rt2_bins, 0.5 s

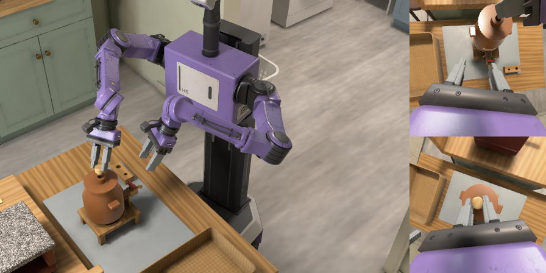R 667 24 296, 48 15 -86, 29 -96 0, 25. L 560 132 300, 45 -25 -86, -47 -88 0, 53. Base. Camera 1444 995 1498, -60 -44 -66, -60 80 2

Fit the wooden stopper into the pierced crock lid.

0 128 128 118 128 128 128 255 128 128 128 128 128 128 110 128 128 128
